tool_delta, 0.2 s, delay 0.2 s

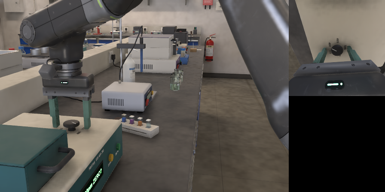R -178 261 677, 0 100 0, -99 0 14, 69. Camera 1250, 0 27 96, 100 0 0

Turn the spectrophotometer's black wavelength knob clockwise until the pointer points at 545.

R501500501500500500460
